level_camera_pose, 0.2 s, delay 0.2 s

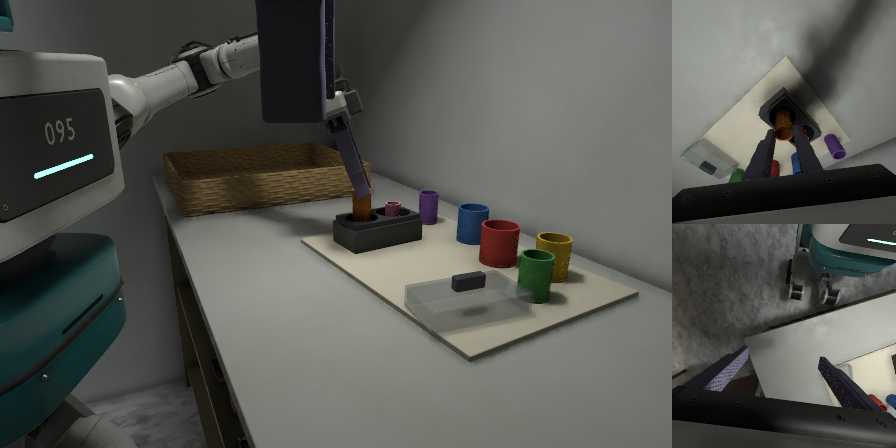R -15 10 263, 0 100 0, 2 0 100, 128. L 44 201 804, 34 94 -2, 7 0 100, 32. Base. Camera 1094, 0 31 95, 100 1 0
R496502316500600500502500600128 L511550451534594498507500600032 B500500500

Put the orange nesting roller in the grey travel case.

L511558451534594498507500600027
